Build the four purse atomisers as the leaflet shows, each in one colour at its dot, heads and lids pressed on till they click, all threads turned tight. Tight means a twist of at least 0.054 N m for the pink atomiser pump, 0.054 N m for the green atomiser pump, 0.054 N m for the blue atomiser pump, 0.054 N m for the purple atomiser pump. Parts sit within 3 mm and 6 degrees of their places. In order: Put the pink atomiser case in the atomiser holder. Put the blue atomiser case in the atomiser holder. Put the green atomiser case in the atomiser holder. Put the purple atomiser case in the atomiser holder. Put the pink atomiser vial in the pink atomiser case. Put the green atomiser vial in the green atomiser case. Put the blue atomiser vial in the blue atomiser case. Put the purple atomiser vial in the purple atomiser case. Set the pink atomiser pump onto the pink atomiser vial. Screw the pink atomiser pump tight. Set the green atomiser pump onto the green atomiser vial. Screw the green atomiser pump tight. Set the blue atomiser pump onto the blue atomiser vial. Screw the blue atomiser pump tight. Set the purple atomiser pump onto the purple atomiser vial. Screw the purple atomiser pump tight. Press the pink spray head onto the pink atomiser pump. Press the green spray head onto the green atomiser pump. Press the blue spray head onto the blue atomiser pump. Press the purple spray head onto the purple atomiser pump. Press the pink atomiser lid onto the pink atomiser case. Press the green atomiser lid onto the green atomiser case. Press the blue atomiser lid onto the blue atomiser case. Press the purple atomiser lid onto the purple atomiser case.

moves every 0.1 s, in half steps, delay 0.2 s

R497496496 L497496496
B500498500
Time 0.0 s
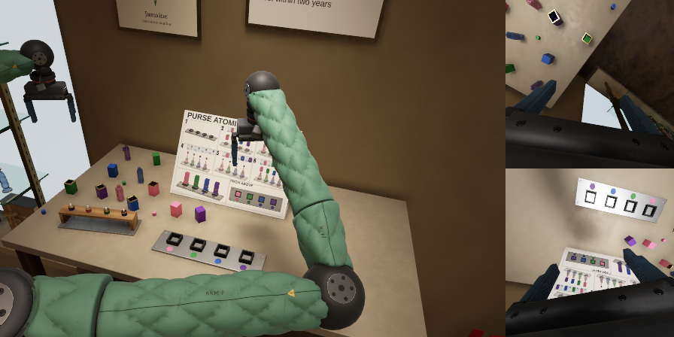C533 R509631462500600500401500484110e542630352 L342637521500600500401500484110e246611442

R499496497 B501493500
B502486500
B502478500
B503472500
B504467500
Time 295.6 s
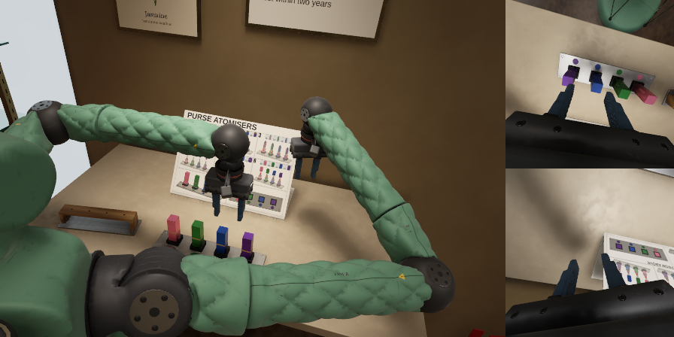C533 R550653479500600500401500484040e597643372 L490651428501600500403501526052e369608462

hold
hold
hold
hold
hold
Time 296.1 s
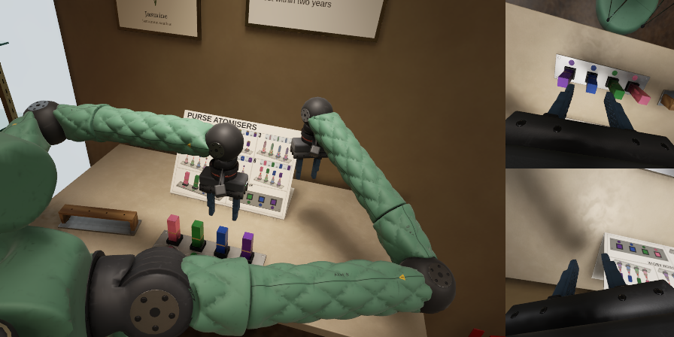C533 R550653479500600500401500484040e597643372 L489651427501600500403500526052e368608462

hold
hold
hold
hold
hold
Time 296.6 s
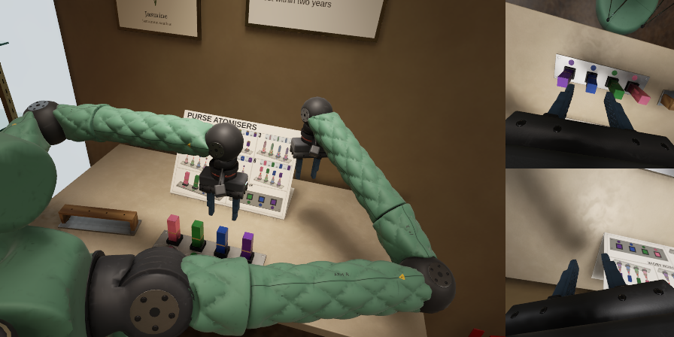C533 R550653479500600500401500484040e597643372 L489651427500600500403500526052e368608462

done
